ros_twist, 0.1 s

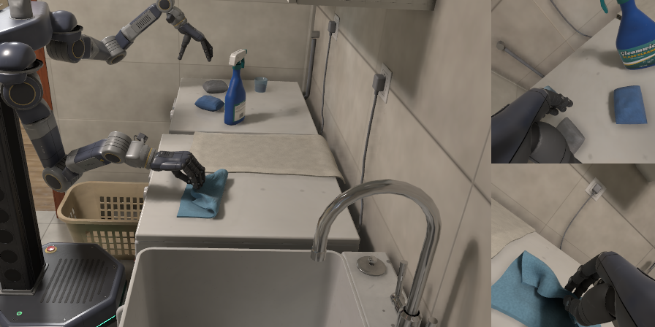R 562 -310 43, 58 -4 -81, 81 -5 58, 0, tips 16 43 122, 21 59 126, 4 57 125, -13 52 122, -27 55 110. L 515 446 179, 0 0 -100, -100 0 0, 96, tips 15 12 123, 21 -106 124, 4 -106 125, -13 -107 122, -28 -104 102. Camera 620 -1495 744, 6 88 -47, 100 -4 5

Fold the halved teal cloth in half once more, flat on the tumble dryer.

right_twist: {linear: {x: -0.031, y: -0.001, z: -0.046}, angular: {x: 0.00, y: 0.00, z: 0.00}}
right_gripper: {position: 0.000}
right_thumb: {thumb_x: 0.000, thumb_y: 0.000, thumb_z: 0.000}
right_index: {index_x: 0.000, index_y: 0.000, index_z: 0.000}
right_middle: {middle_x: 0.000, middle_y: 0.000, middle_z: 0.000}
right_ring: {ring_x: 0.000, ring_y: 0.000, ring_z: 0.000}
right_little: {little_x: 0.000, little_y: 0.000, little_z: 0.000}
left_twist: {linear: {x: 0.000, y: 0.000, z: 0.000}, angular: {x: 0.00, y: 0.00, z: 0.00}}
left_gripper: {position: 0.096}
left_thumb: {thumb_x: 0.000, thumb_y: 0.000, thumb_z: 0.000}
left_index: {index_x: 0.000, index_y: 0.000, index_z: 0.000}
left_middle: {middle_x: 0.000, middle_y: 0.000, middle_z: 0.000}
left_ring: {ring_x: 0.000, ring_y: 0.000, ring_z: 0.000}
left_little: {little_x: 0.000, little_y: 0.000, little_z: 0.000}
